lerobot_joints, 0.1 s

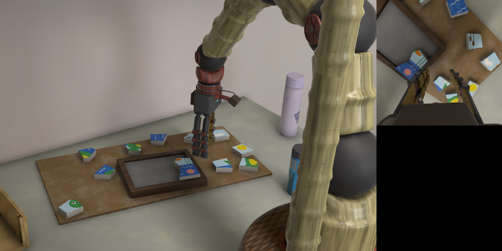R joints 23 19 52 66 0 42 -46, 601 -234 76, 1 0 -100, 40 -92 1, 57. Torso joints 360. Camera -343 728 851, 64 -61 -47, -67 -74 4
{"j1.pos": 22.6, "j2.pos": 19.1, "j3.pos": 52.1, "j4.pos": 66.1, "j5.pos": 0.3, "j6.pos": 41.9, "j7.pos": -46.4, "grip.pos": 43, "t1.pos": 359.9}

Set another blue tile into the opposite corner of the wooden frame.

{"j1.pos": 27.9, "j2.pos": 21.7, "j3.pos": 50.5, "j4.pos": 64.0, "j5.pos": 0.0, "j6.pos": 43.1, "j7.pos": -76.9, "grip.pos": 43, "t1.pos": 359.9}
